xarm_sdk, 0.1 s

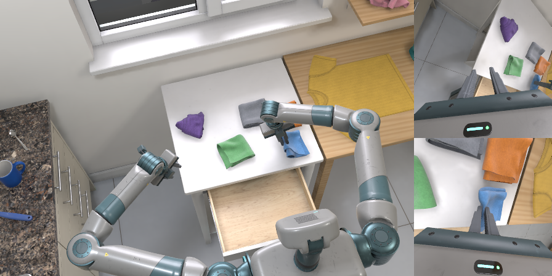R 660 -155 842, 0 -27 -96, 0 -96 27, 10. L 583 321 961, 34 -24 -91, 50 -77 40, 40. Base. Camera -280 254 2536, 52 -5 -85, -22 -97 -8
right.set_servo_cartesian([660.1, -154.8, 842.2, 164.3, 0.0, -0.1])
right.set_gripper_position(64)
left.set_servo_cartesian([582.8, 320.7, 960.9, 156.4, -7.9, 36.7])
left.set_gripper_position(263)
base.move(0.0, 0.0, 0.0)

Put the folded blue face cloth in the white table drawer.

right.set_servo_cartesian([651.1, -161.8, 878.3, 164.1, 0.2, -0.2])
right.set_gripper_position(49)
left.set_servo_cartesian([582.9, 320.8, 960.6, 156.4, -7.9, 36.7])
base.move(0.1, 0.0, 0.0)
